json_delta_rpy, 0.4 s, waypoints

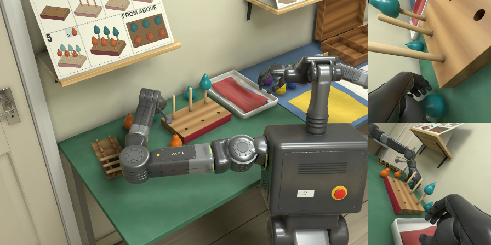R 542 55 128, 6 49 -87, 10 86 50, 26, tips 15 26 125, 21 67 126, 4 68 125, -12 68 122, -27 69 109. L 506 524 32, 32 42 -85, -77 63 3, 66, tips 15 -6 124, 21 -88 125, 4 -87 125, -13 -88 121, -27 -87 110. Base. Camera -870 431 1083, 78 -2 -62, -3 -100 0

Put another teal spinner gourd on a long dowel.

{"right": {"thumb": {"thumb_x": 0.0, "thumb_y": 0.1, "thumb_z": 0.0}, "index": {"index_x": 0.0, "index_y": 0.8, "index_z": -0.1}, "middle": {"middle_x": 0.3, "middle_y": -0.4, "middle_z": -0.1}, "ring": {"ring_x": 0.2, "ring_y": -0.5, "ring_z": -0.2}, "little": {"little_x": -0.1, "little_y": 0.0, "little_z": 0.0}}, "left": {"position": {"x": -0.8, "y": -0.1, "z": -8.4}, "thumb": {"thumb_x": 0.0, "thumb_y": -0.6, "thumb_z": 0.0}, "index": {"index_x": 0.0, "index_y": -0.2, "index_z": 0.0}, "middle": {"middle_x": 0.0, "middle_y": -0.1, "middle_z": 0.0}, "ring": {"ring_x": 0.0, "ring_y": -0.6, "ring_z": -0.2}, "little": {"little_x": -0.4, "little_y": -3.3, "little_z": -1.4}}, "base": {"forward": -0.1, "left": -0.2, "turn_left": 0.0}}
